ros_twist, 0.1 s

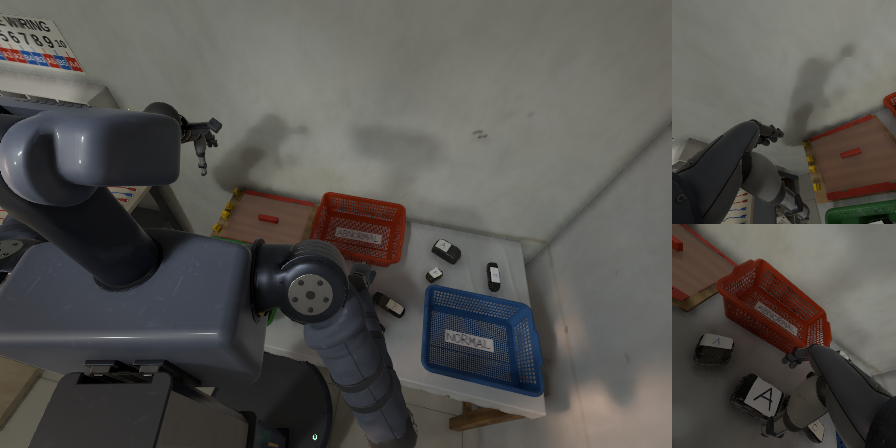R 296 -333 850, 0 0 -100, 94 -33 0, 89, tips 15 -5 124, 24 99 126, 6 99 125, -10 40 66, -21 39 60. L 541 94 1167, 0 0 -100, -100 0 0, 96, tips 15 12 123, 21 -106 124, 4 -106 125, -13 -107 122, -28 -104 102. Base. Camera -150 -250 1780, 60 -2 -80, -1 -100 2

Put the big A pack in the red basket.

right_twist: {linear: {x: 0.004, y: 0.008, z: -0.062}, angular: {x: 0.00, y: 0.00, z: 0.00}}
right_gripper: {position: 0.089}
right_thumb: {thumb_x: 0.000, thumb_y: 0.000, thumb_z: 0.000}
right_index: {index_x: 0.000, index_y: 0.000, index_z: 0.000}
right_middle: {middle_x: 0.000, middle_y: 0.000, middle_z: 0.000}
right_ring: {ring_x: 0.000, ring_y: 0.000, ring_z: 0.000}
right_little: {little_x: 0.000, little_y: 0.000, little_z: 0.000}
left_twist: {linear: {x: 0.000, y: 0.004, z: 0.000}, angular: {x: 0.00, y: 0.00, z: 0.00}}
left_gripper: {position: 0.096}
left_thumb: {thumb_x: 0.000, thumb_y: 0.000, thumb_z: 0.000}
left_index: {index_x: 0.000, index_y: 0.000, index_z: 0.000}
left_middle: {middle_x: 0.000, middle_y: 0.000, middle_z: 0.000}
left_ring: {ring_x: 0.000, ring_y: 0.000, ring_z: 0.000}
left_little: {little_x: 0.000, little_y: 0.000, little_z: 0.000}
cmd_vel: {linear: {x: 0.000, y: 0.000}, angular: {z: 0.00}}
